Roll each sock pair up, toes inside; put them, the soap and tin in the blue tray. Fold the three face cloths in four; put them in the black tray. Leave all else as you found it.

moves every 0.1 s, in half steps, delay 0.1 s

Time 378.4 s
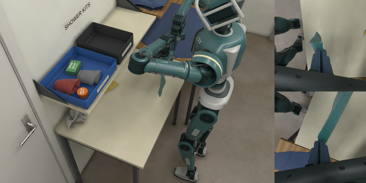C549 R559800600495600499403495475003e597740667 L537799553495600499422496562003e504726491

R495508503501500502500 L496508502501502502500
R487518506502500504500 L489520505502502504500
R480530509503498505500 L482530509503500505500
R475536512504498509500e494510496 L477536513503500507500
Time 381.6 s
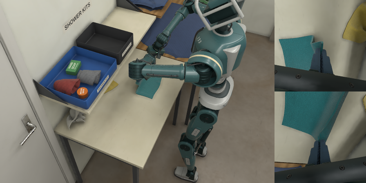C549 R524838616467594512408472471003e590759661 L503838570468594512428467561003e503748502

R523508491 L523508491501500502500
R529510491501500502500 L531510490502498504500
R531512490e509504505 L534512488
R529512491501500502500e508506503 L534514488
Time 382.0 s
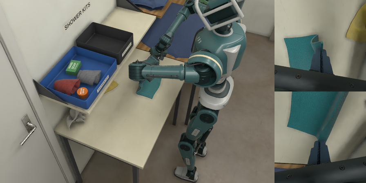C549 R529840615466593512409471471003e592761661 L508840568466593513428465560003e503749501

R527516492e510510502 L531518490501500502500
R527520492501502502500e509514500 L529520491
R525524492 L529522491501500502500
R523524493501500502500 L528524489
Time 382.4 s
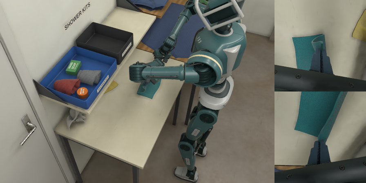C549 R534844613465593513409470472003e593763662 L515844565465593513428464560003e503753502

R522524494 L526524490501500502500
R522526494499500503500 L524526491
R520528495 L523528493
R517532494 L521530492
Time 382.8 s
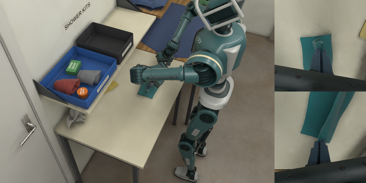C549 R538848612464592513409469471003e595766662 L519849564464592514428463559003e504758503

R515532495 L519532493
R515532495 L516534492
R513534496 L513534494
R510534497 L512534497e508520512
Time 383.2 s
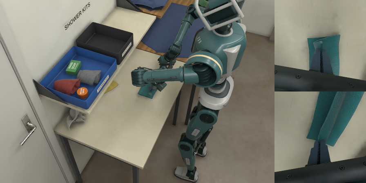C549 R542856610464592513410469471003e597771661 L524856562464592514428463559003e506764504

R508530498 L508528498
R504520498 L505520497
R502510499 L504510498
L500504500
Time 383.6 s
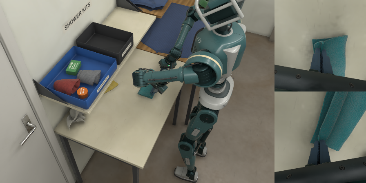C549 R544862610464592513409469471003e597774659 L526862562464592514428464559003e507767506

R500500500
hold
R500500500500500500531 L499500498501500502540
L499500498501500502540
L500500500500500500536
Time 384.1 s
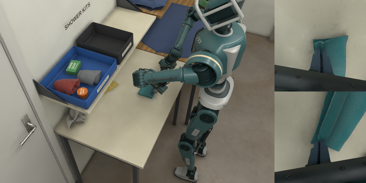C549 R544862610464592513409469471007e597774659 L525862562464592514428463559008e507768506

hold
hold
L500500500
hold
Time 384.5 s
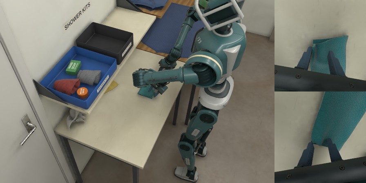C549 R544862610464592513410469471034e597774659 L525862562464592514428463559039e507768506

hold
R507490501 L507490497
R514478502 L513480494500502500500
R521468508501500497500 L514470491497508499500
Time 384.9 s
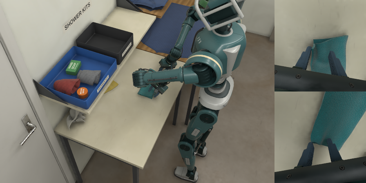C549 R544861610464592513410469471034e598774660 L526861561464592514428463559044e507768506

R522466514499498494500 L510468489494516496500
R518470518497496493500e514464520 L502474490492522493500
R512478521496494491500 L495482494490528494500
R508480521497494490500 L490486494490530494500e491470486
